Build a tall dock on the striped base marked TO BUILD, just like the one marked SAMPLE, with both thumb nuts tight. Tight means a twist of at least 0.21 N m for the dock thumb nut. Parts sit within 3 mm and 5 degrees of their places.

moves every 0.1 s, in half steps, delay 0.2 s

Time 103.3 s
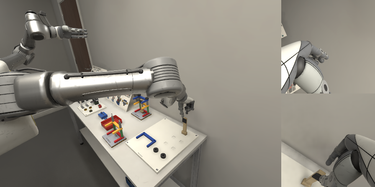C525 R554629438500600500577500564015t515529634i516573636m507546580r489544571e508536346 L409499486599511511512488401104t509510633i525388635m507387635r489387631e297527495

R497508497
R497516497
R497526497e498518520
R499530499
R497530500
R497524497
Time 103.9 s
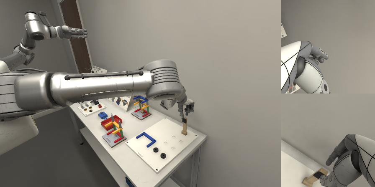C525 R554633438500600500577500564015t515529634i516573636m507546580r489544571e508538347 L409499487599511511512488401104t509510633i525388635m506387635r489387631e297527495

R497514497
hold
R497498500
hold
hold
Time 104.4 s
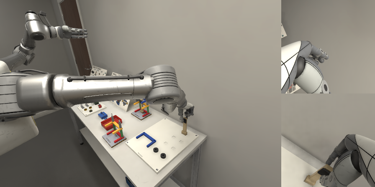C525 R554638438500600500577500564015t515529634i516573636m507546580r489544571e508542349 L409499487599511511512488401104t509510633i525388635m507387635r489387631e297527495

hold
R497498497499502499500t500503500i500496500
Rt501505500i501494500
R497498500500500500500
Rt501504500i501494500
Rt501504500i500495500
Ri500494500
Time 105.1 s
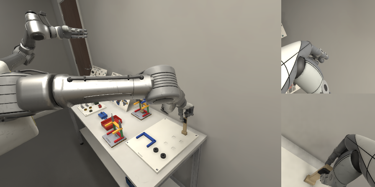C525 R554638438500600500578500563008t516533634i517568636m507547580r489544571e508543349 L409499487599511511512488401104t509510633i525388635m507387635r489387631e297527495

Rt500505499i500494498
Rt501515495i502484494m500500497r500500497
R497496497t503526490i505476489
R497492497t503528489i505474488m500500496r500500497
R497480497t503528489i505473488m500500497r500500497
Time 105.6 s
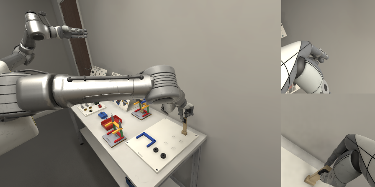C525 R554638438500600500578500563004t516535634i517563636m507547579r489544571e508543349 L409499487599511511512488401104t509510633i525388635m507387635r489387631e297527495

R497466497t503528489m500500497r500500497
R496440499t503528489m500500497r500500497
R494418497t503528489m500500497r500501497
R486402501t503528488m500500497r500501497e501436490
R479394500t503528488m500500497r500501497e498428490
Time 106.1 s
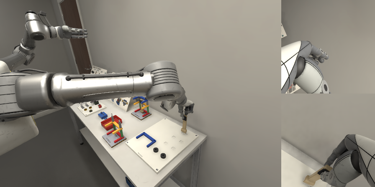C525 R554632438500600500578500563003t516536634i518563636m507547574r489544565e508538347 L409499487599511511512488401104t509510633i525388635m506387635r489387631e297527495

R469392502t502527489m500500497e495428485
R459396501t502527489i504472487m500501497r500501498
R446400503t502527489
R434408502t502527489m500501498r500501499
R421420504t503527489
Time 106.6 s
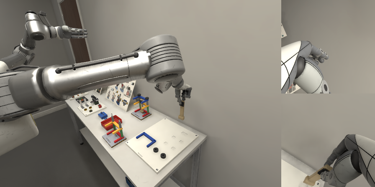C525 R548605438501600501578499563003t516537634i518563636m507547569r489545561e508521341 L409499487599511511512488401104t509510633i525388635m507387635r489387631e297527495

R411432506t503527489e491460498
R401446505t503527489e492464503
R395456505t503527489e493472510
R391468507t503527489e495482517
R389478507t503527489e496486526
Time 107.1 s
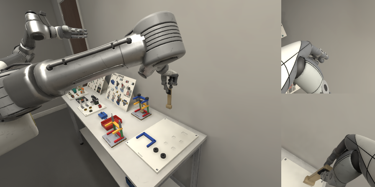C525 R528586440501600501578499563003t516537634i518563636m507548567r489546560e506509336 L409499487599511511512488401104t509510633i525388635m506387635r489387631e297527495

R387490506t503527489e496490531
R387494506t503527489e495492541
R387498506t503527489e494492548
R386500507t503527489e492494560
R387504506t503527489e489498566
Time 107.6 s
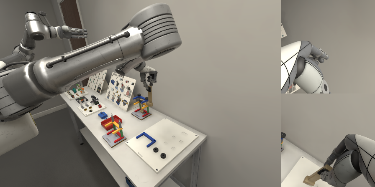C525 R499581441501600501578499563003t516537634i518563636m507548567r489546560e505506341 L409499487599511511512488401104t509510633i525388635m506387635r489387631e297527495

R390510506t503527489e488500570
R395516506t503527489e486508576
R401522505t503527489e483510579
R408532503t503527489e480518579
R414540503t503527489e477522579
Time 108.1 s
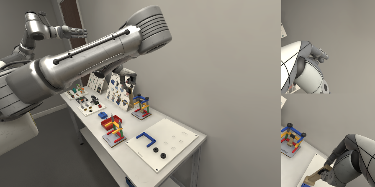C525 R471583443501600500578499563003t516537634i518563636m507548567r489546560e502505357 L409499487599511511512488401104t509510633i525388635m507387635r489387631e297527495

R424548501t503527489
R434552502t504527489
R443558500t504527489
R452560500t504527489
R460562499501500501500t504527489
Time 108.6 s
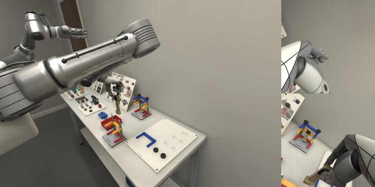C525 R450594444501600500578500563003t516537634i518563636m507548567r489546560e496512377 L409499487599511511512488401104t509510633i525388635m507387635r489387631e297527495

R469564499t504527489e486552536
R476564497t504527489e486550530
R480562498t504527489e489550525
R486564498t504527489e491554519
R490560496t504527489e491550513
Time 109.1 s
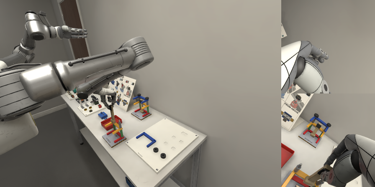C525 R440611445500600500578500563003t516537634i518563636m507548567r489546560e491526389 L409499487599511511512488401104t509510633i525388635m507387635r489387631e297527495

R493558496t504527489e491550510
R496556496t504527489e496544504
R498550496t504527489
R500542497t504527489
R500524497t504527489
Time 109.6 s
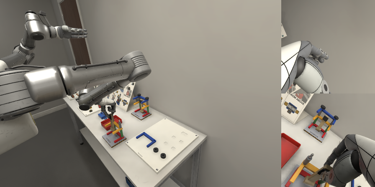C525 R437627445500600500578500563003t516537634i518563636m507548567r489546560e488539393 L409499487599510511512488401104t509510633i525388635m507387635r489387631e297527495

R500510497
hold
hold
hold
hold
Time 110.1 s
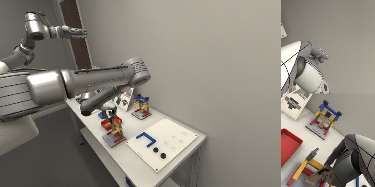C525 R437634445500600500578500563003t516537634i518563636m507548567r489546560e488544393 L409499487599511511512488401104t509510633i525388635m506387635r489387631e297527495

R501498496
hold
R501498496
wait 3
R501500499500502500500
R503500500500506497500
R504498501500508494500
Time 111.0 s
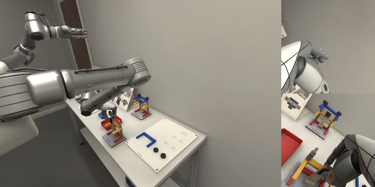C525 R437634445500600500578500563003t516537634i518563636m507548567r489546560e488544393 L409499487599511511512488401104t509510633i525388635m507387635r489387631e297528495

R504498501501508493500
R503500500500508494500
R501504499500504497500
R501504499
R503506497
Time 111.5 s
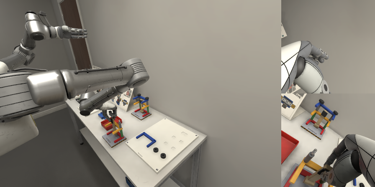C525 R438634446504600500581497558003t516537634i518563636m507548567r489546560e486545395 L409499487599511511512488401104t509510633i525388635m507387635r489387631e297527495

R501506496
R500508497
R500508497e497498503
R500508497e497498503
R500508497e499502501
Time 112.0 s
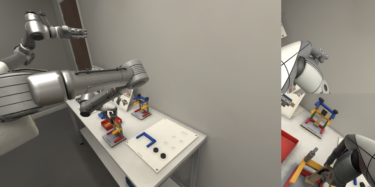C525 R438636446504600500582496558003t516537634i518563636m507548567r489546560e486547395 L409499487599511511512488401104t509510633i525388635m507387635r489387631e297527495

R500508497e497512500
R500506497e497510500
R500506497
hold
hold
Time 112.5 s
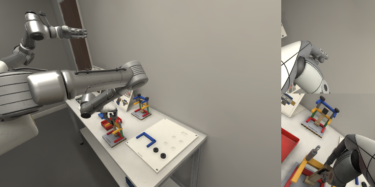C525 R438638446504600500582496558003t516537634i518563636m507548567r489546560e485548396 L409499487599511511512488401104t509510633i525388635m507387635r489387631e297527495

R500502497t504521493i502478491
R500502497500502500500t501507498i500492498
Rt500499500i501500500
R501502496500500500500i501501500
R501500496
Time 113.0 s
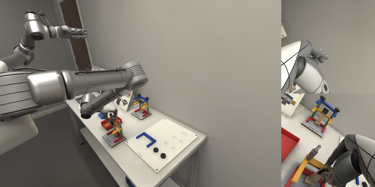C525 R438639446504600500582496557004t516536634i517564636m507548567r489546560e485548396 L409499487599510511512488401104t509510633i525388635m507387635r489387631e297527495

R501496496t500500499i501501500
R500486497t500498500i501502500
R500474497t499494500i500507499m500499503r500499503
R500456497t499494500i499506499m500499506r500499506
R500442497t499496500i498504499m500500508r500499506e506458500
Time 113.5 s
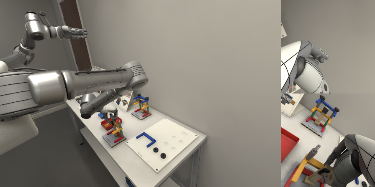C525 R438638446504600500582496557007t516534634i518567636m507548567r489546560e485548396 L409499487599511511512488401104t509510633i525388635m506387635r489387631e297527495

R500436497t500499500m500500507r500499506e506450500
R500440497i499500500m500500503r500499505e504454498
R501452499m499500502r500499504e504464498
R500468497m499500502
R500484497
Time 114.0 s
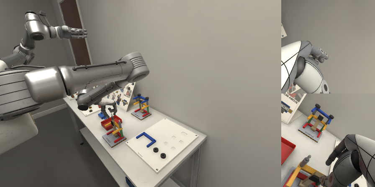C525 R438624446504600500582496557015t515529634i517573635m507547576r489544569e487538395 L409499487599510511512488401104t509510633i525388635m506387635r489387631e296527495

Rm500500502
Rm500500502
hold
hold
Rt499496501i500505502m500500505
Rt497485503i501516503m499505525
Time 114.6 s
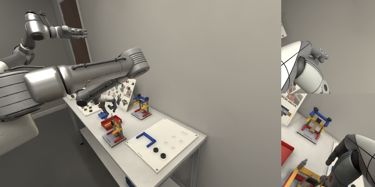C525 R438620446504600500582496557015t515529634i516573635m507547579r489544571e487535395 L409499487599511511512488401104t509510633i525388635m506387635r489387631e297527495

Rt495472501i504529501m498530547
Rt495469498i508531498m498557547
Rt496476496i507522496m501553527
Ri505510498m502536507
Ri502504499m502516500
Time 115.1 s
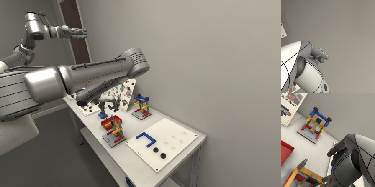C525 R438620446504600500582496557083t510498635i522606636m504588633r489544571e487535395 L409499487599511511512488401104t509510633i525388635m507387635r489387631e297527495

Ri501501500
hold
R503498497t501505501i500499500m500497500
R512500495t501509501i500496500m500493500
R526504492501498501500t502511501i500494500m500490500
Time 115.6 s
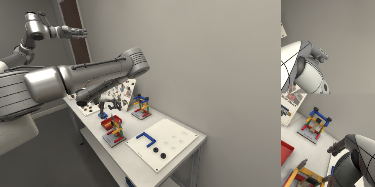C525 R438620446504600500582496557104t509490633i525611635m507612635r489544571e487535395 L409499487599511511512488401104t509510633i525388635m507387635r489387631e297527495

R546510488t502511500i500494499m500490500
R562512485503498503500t502510500m500490500
R578514485502496504500t502510500i500495499m500490500e543490434
R590518481502496504500t502510500i500493499m500489500e543488426
R594518479503496503500t502511500i500490500m500489500e543494420
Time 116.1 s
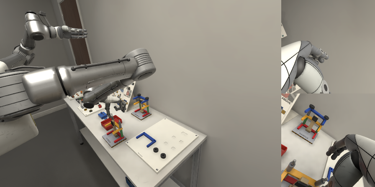C525 R449623444503600501581497559076t511507634i525601636m507597635r489544571e493535387 L409499487599511511512488401104t509510633i525388635m507387635r489387631e297527495

R594520479503498503500t502510500i500489500m500489500e538498422
R592520481502498504500t501509500i500489500m500489500e533496425
R592524481504498504500t501509500i500489500m500489500e527500428
R588534483504496504500t501508500i500490500m500495500e521508438
R580546483t500502500i500490500m500496500
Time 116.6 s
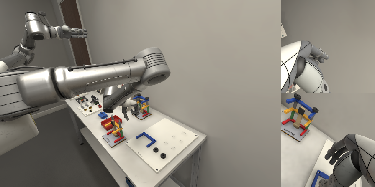C525 R474628440499600502579499561044t514522634i525585635m507580635r489544571e503533367 L409499487599511511512488401104t509510633i525388635m506387635r489387631e297527495

R567562485501498501500t500502500i500495500m500497500
R552574490501498501500t500498500i501500500m501500500
R534576493t500507499i500498499m500497499r500500499e498552496
R518572495503500500500t500500501i500499500m500499500r500500501e495550506
R506558497t500501500r500500501
